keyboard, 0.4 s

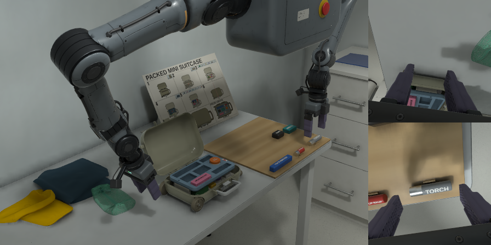R 480 811 1681, 0 100 0, 69 0 72, 93. L -130 760 1195, 26 93 27, -73 0 69, 50. Base. Camera 877, -1 41 91, 100 4 0

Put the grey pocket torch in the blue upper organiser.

R> d2 f8 w2
